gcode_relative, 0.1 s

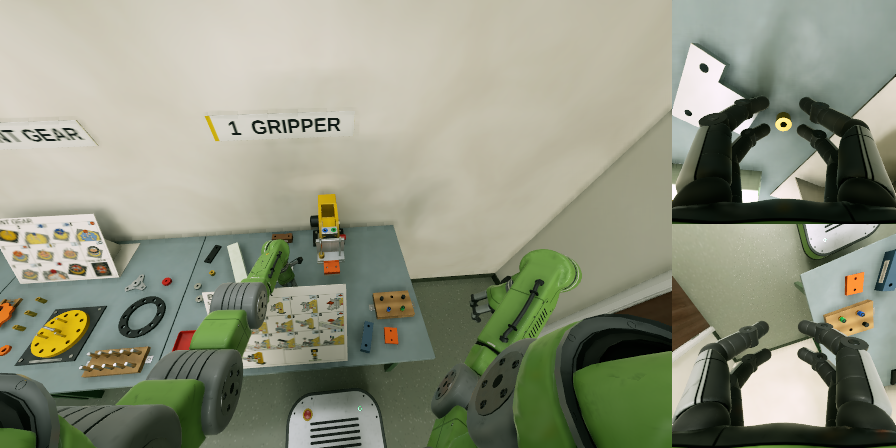R 300 -457 1021, 0 0 -100, 35 94 0, 32, tips 18 -24 147, 18 24 147, -18 24 147, -18 -24 146. L 568 162 773, -1 0 -100, -87 -49 1, 33, tips 18 24 147, 18 -24 147, -18 -24 147, -18 24 147. Base. Camera 111 -8 1680, 65 -6 -76, -9 -100 0

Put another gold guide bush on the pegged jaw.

T1 G91 G1 X0.3 Y0.2 Z0.0 A0.0 B0.0 C0.0 S31.7
T2 G91 G1 X-0.3 Y0.3 Z-4.0 A0.0 B0.0 C0.0 S23.6
T2 M100 (thumb) 0.0 -1.4 0.0
T2 M100 (index) 0.0 1.1 0.0
T2 M100 (middle) 0.0 1.2 0.0
T2 M100 (ring) 0.0 -1.2 0.0
